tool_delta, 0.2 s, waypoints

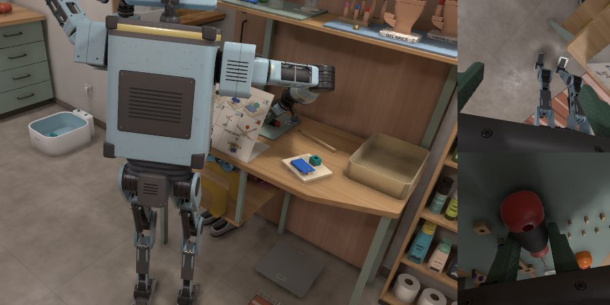R 275 871 1727, -40 86 32, -60 1 -80, 32. L -397 542 1709, 0 100 0, 99 0 -10, 110. Base. Camera 900, 4 53 85, 100 -8 0

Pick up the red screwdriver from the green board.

R489500478500500500468 L499500500500500500500 B500500500
